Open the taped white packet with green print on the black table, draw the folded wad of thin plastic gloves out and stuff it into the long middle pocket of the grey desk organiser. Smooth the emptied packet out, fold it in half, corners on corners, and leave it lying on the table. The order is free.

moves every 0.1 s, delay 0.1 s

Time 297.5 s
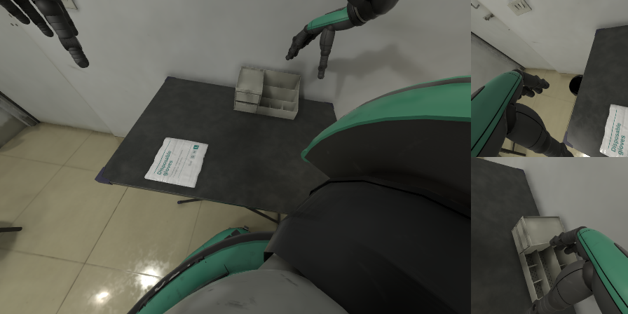C557 R554555367500600500440499580096t515488623i521606624m504606625r487607622l472604602e611500275 L439534322500600500560500420096t515512623i521394624m504394625r487393622l472396602e401509238

hold
Lm500502500
Li498500500m500519499r500511501l500502501
Li496500500m500544485r500542494l502524507
Li495500500m501555462r502563467l506554496
Lm502540457r503550448l507561468
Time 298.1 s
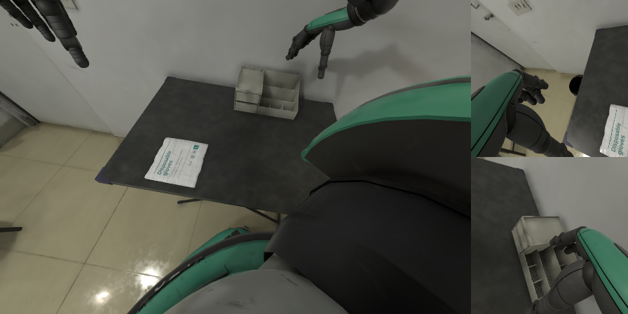C557 R554555367500600500440499580096t515488623i521606624m504606625r487607622l472604602e611500275 L439534322500600500560500420080t515512623i517394624m504440608r488438613l474424609e401509238

Li498500500m502517470l505538455
Lm501504488l501510465
Lm500501494l500500486
Li500501500m500500495r500499495l500499494
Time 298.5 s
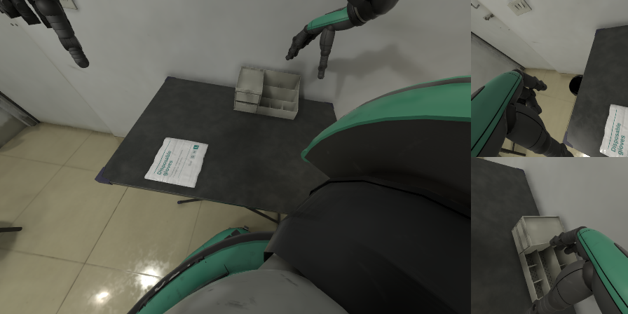C557 R554555367500600500440499580096t515488623i521606624m504606625r487607622l472604602e611500275 L439534322500600500560500420071t515512623i515395624m506457578r490461571l478462563e401509238

L503512495502504501500t500494501i500506501
L507530487505510501500t500489501i500511501
L509545480508514502500t500488501i500514501
L510548478509516502500t500488500i500507500
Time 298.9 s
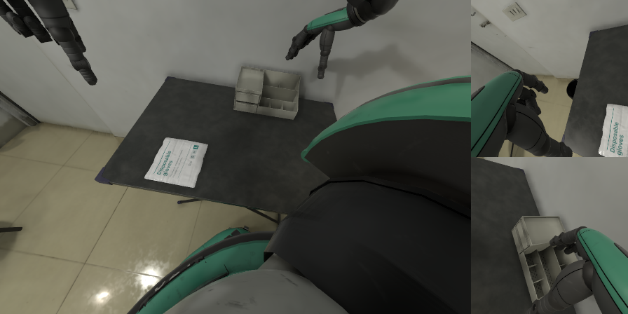C557 R554556367499600500440500580096t515488623i521606624m504606625r487607622l472604602e611500275 L441544318499600506550506414055t515502624i515406625m506456574r490460566l479461560e395516233

L511549478509516502500t500495500i500506500e480527471
L511549479509516502500i500501500
L511549479509516502500t500494500i500508500m500500499r500500499l500500499
L511548479508516502500t500497500i500502500m500499500r499500500l501500500
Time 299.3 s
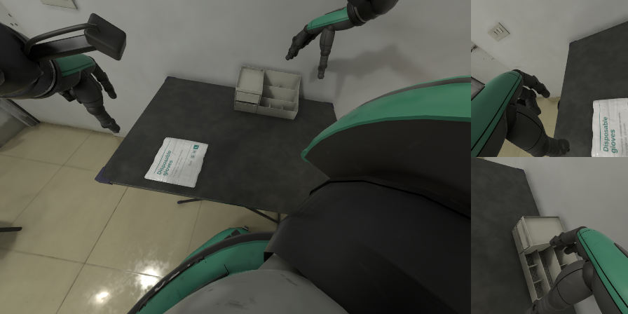C557 R554555367499600500440499580096t515488623i521606624m504606625r487607622l472604602e611500276 L445563311498598520530519406046t515496624i516412625m506456574r490460566l478461560e388527221

L511548479508516502500t500495500i500505500m500500499r500500499
L511548479509516502500t500501500i500498500m500500501r500500501e493527467
L510549479509516502500
L510548479509516502500
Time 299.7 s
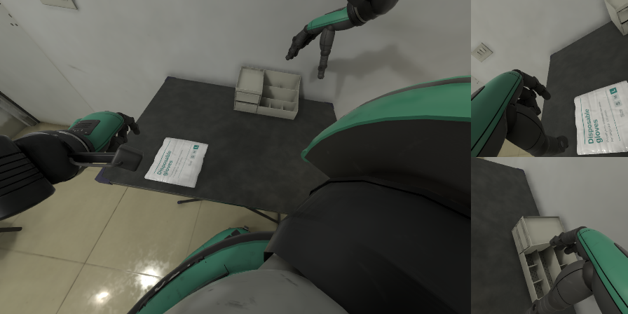C557 R554556367499600500440499580096t515488623i521606624m504606625r487607622l472604602e611500276 L450583303501595531508531405043t515493624i515414625m506456574r490460567l479461560e385539208

L510549479509516502500
L510548480509516502500r500500499
L508537485507513501500
L504518492
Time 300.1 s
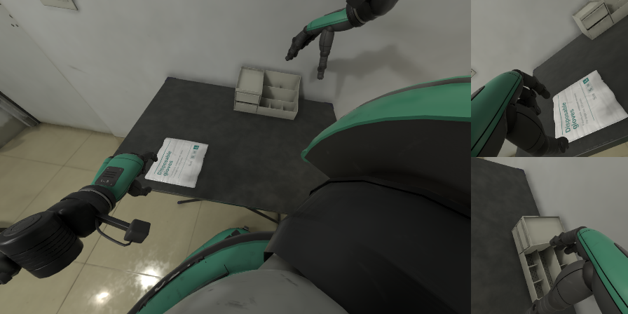C557 R554556367500600500440499580096t515488623i521606624m504606625r487607622l472604602e611500276 L454601295506591541487542410044t515494624i516413625m506456575r490460566l479461560e386550196

hold
hold
hold
hold
hold
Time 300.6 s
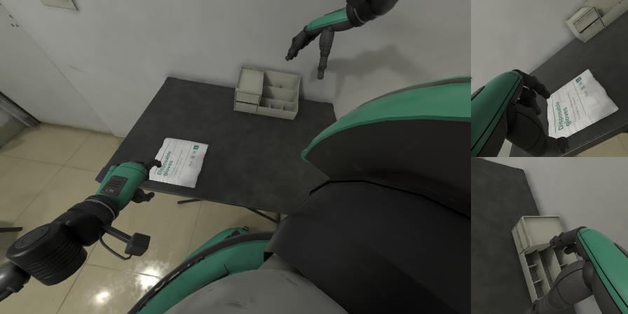C557 R554556367500600500440499580096t515488623i521606624m504606625r487607622l472604602e611500276 L454602295507591542486542411044t515494624i516413625m506456575r490460566l479461560e386550195

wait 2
L499511501504500500500e502508498
L499523501508500499500e506519493
L500532500510500499500e509527490
L501531501510500499500
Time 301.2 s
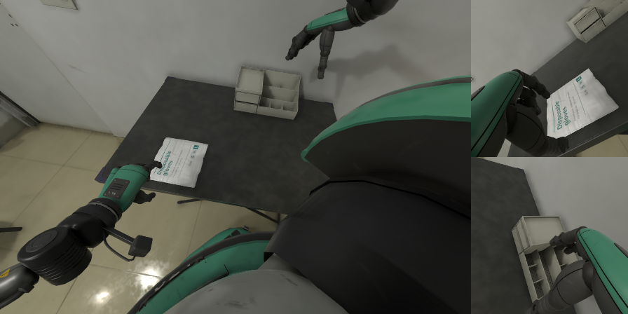C557 R554555367500600500440500580096t515488623i521606624m504606625r487607622l472604602e611500276 L454607295508587548486548414044t515494624i516413625m506456575r490460566l479461560e388556192

L501531501510500498500
L501530501510500498500
L501527504508500499500
L502523508506500500500
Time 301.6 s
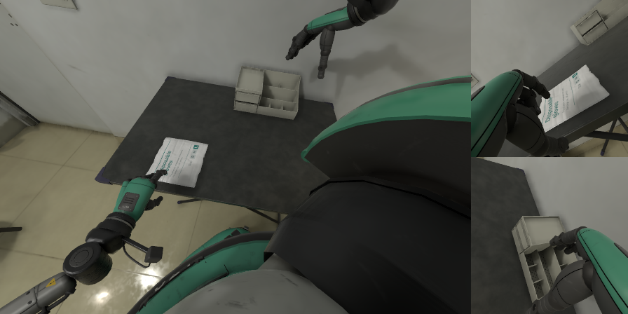C557 R554555367500600500440499580096t515488623i521606624m504606625r487607622l472604602e611500276 L455618296509581558488559420044t515494624i516413625m506456575r490460566l479461560e392564189

L502520512505500500500e510517509
L502520511505500499500e509516509
L501515508
L500510503
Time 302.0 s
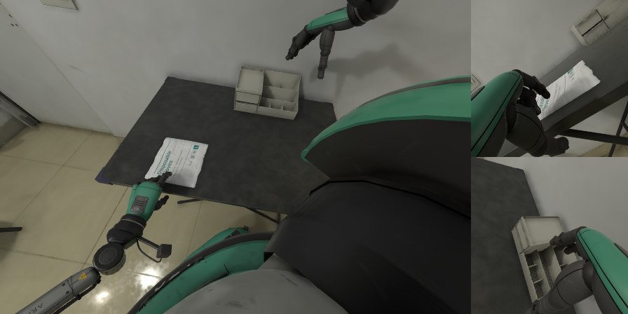C557 R554555367500600500440500580096t515488623i521606624m504606625r487607622l472604602e611500276 L455628301510576564488565425044t515494624i515413625m506456575r490460566l479461560e397573192

L499504502
L500504501
L500503501
hold
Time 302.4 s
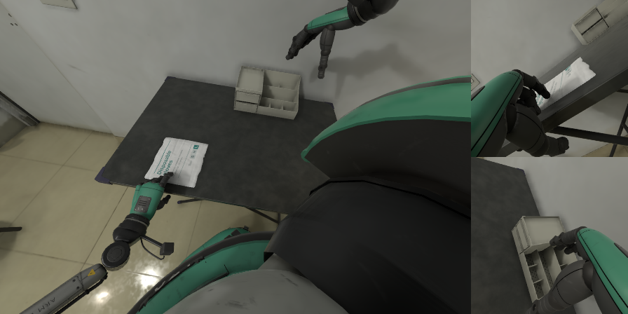C557 R554555367500600500440499580096t515488623i521606624m504606625r487607622l472604602e611500276 L456630302510576565488565425044t515494624i515413625m506456575r490460566l479461560e398574193

hold
Li499500500
hold
L500501500
L500502500
L500502500
Li500501501
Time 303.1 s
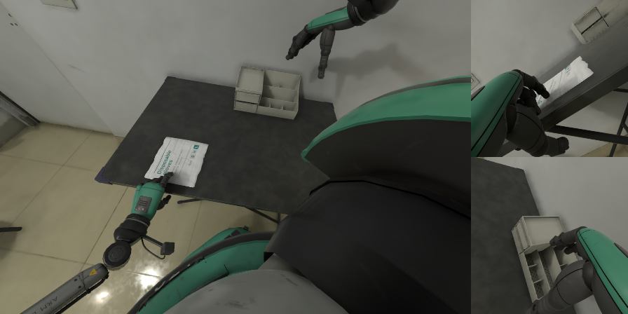C557 R554555367500600500440499580096t515488623i521606624m504606625r487607622l472604602e611500276 L455631302510576565488566425045t515494624i514412625m506456575r490460566l479461560e398574193

L500501500
Li501503501
hold
L500501499500500500500i501504500
L499501493i501504500
L498501485i501505500
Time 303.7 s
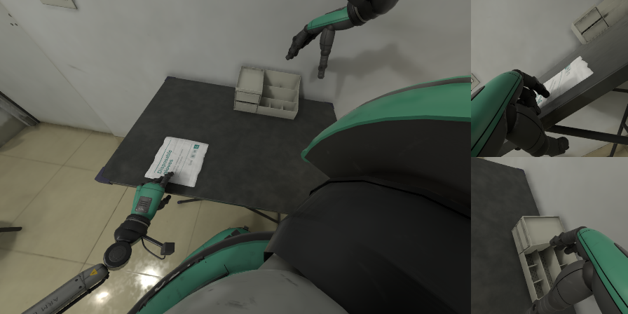C557 R554555367500600500440499580096t515488623i521606624m504606625r487607622l472604602e611500276 L456631301510575565488566426045t515494624i515411626m506456575r490460566l479461560e398574192

L497501481
L496501480i500505500
L496501480i500505500
L497501480i500505500
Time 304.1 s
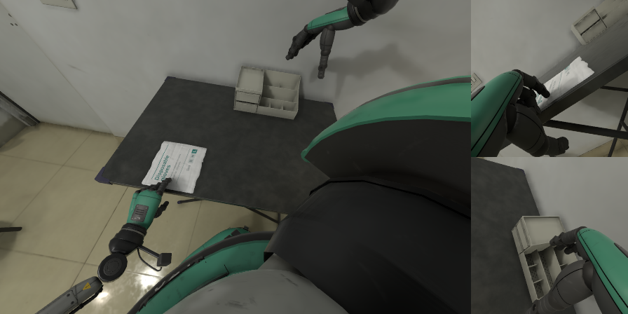C557 R554555367500600500440499580096t515488623i521606624m504606625r487607622l472604602e611500276 L455631295510575565488566426045t515494624i515411625m506456575r490460566l479461560e397572187

L497501480i500505500
L497501481501500500500i500505500
L497495485506500499500
L498490489511500498500
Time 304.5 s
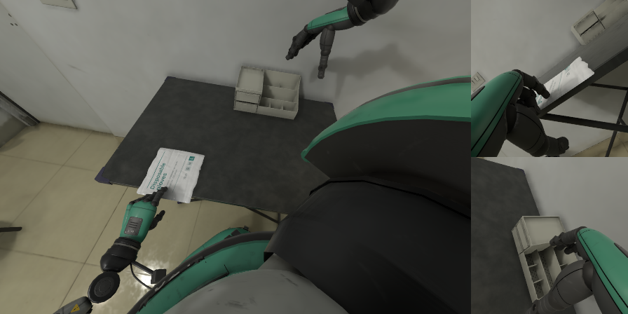C557 R554555367500600500440499580096t515488623i521606624m504606625r487607622l472604602e611500276 L453631287510574566488567427044t515494624i515413625m506456575r490460566l479461560e397569180

L499491494510500498500i500501500
Li500497500
Li500496500
hold
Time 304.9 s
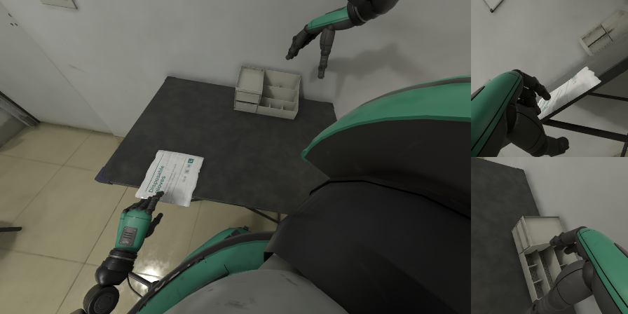C557 R554555367500600500440499580096t515488623i521606624m504606625r487607622l472604602e611500276 L453628285512567574490575434043t515494624i515415625m506456575r490460566l479461560e397569179

hold
L499500501507500499500t500495500i500507500
L499500501514500498500t500489500i500512500
L500501500518500497500t500488500i500512500
